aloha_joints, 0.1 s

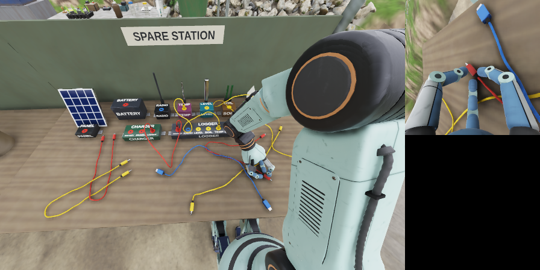R joints -9 20 123 -29 69 -15, 247 -66 20, -49 -52 -70, 48 51 -72, 21, tips 0 -18 147, 16 10 147, -15 10 147. Torso joints 141. Base. Head -3 54. Camera 57 206 581, 58 -3 -81, -5 -100 0
[-0.162, 0.342, 2.141, -0.514, 1.202, -0.269, 0.15, 0.000, -0.018, 0.147, 0.016, 0.010, 0.147, -0.015, 0.010, 0.147, 0.141, 0.000, 0.000, 0.000, -0.050, 0.949]

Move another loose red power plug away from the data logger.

[-0.157, 0.360, 2.150, -0.523, 1.177, -0.258, 0.14, 0.000, -0.018, 0.147, 0.016, 0.008, 0.147, -0.015, 0.009, 0.147, 0.141, 0.000, 0.000, 0.000, -0.052, 0.947]
